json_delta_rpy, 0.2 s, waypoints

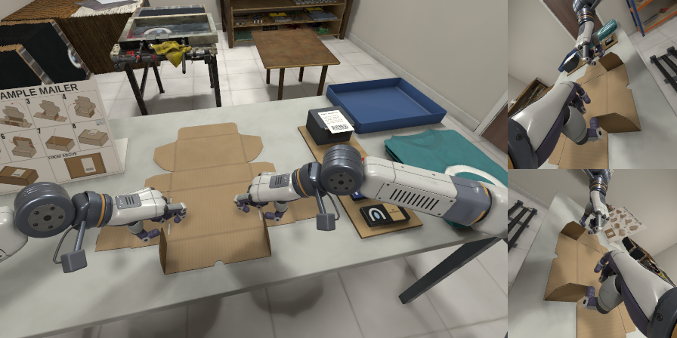R 437 -91 71, 10 22 -97, 37 90 24, 18, tips 18 26 104, 16 75 108, 6 44 75, -10 40 66, -22 39 60. L 444 109 71, 8 -22 -97, -30 92 -24, 19, tips 17 -26 104, 16 -75 107, 6 -44 75, -10 -40 66, -21 -39 59. Base. Head -12 46. Camera 125 -17 554, 68 -14 -72, -21 -98 0

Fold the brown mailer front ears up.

{"right": {"position": {"x": 2.7, "y": 24.2, "z": -13.2}, "rotation": {"roll": 8.1, "pitch": -3.0, "yaw": -2.7}, "grip": 0.23, "thumb": {"thumb_x": -1.0, "thumb_y": -3.0, "thumb_z": 3.0}, "index": {"index_x": 0.0, "index_y": -1.6, "index_z": 0.2}, "middle": {"middle_x": 0.2, "middle_y": 0.0, "middle_z": -0.3}, "ring": {"ring_x": 0.0, "ring_y": 0.0, "ring_z": -0.9}, "little": {"little_x": 0.2, "little_y": 0.0, "little_z": 0.1}}, "left": {"position": {"x": 1.3, "y": -23.9, "z": -12.2}, "rotation": {"roll": -8.7, "pitch": -2.1, "yaw": 2.2}, "grip": 0.23, "thumb": {"thumb_x": -1.0, "thumb_y": 3.0, "thumb_z": 2.0}, "index": {"index_x": 0.0, "index_y": 1.7, "index_z": 0.2}, "middle": {"middle_x": 0.2, "middle_y": 0.0, "middle_z": -0.2}, "ring": {"ring_x": 0.2, "ring_y": -0.2, "ring_z": 0.6}, "little": {"little_x": 0.9, "little_y": 0.0, "little_z": 0.1}}}
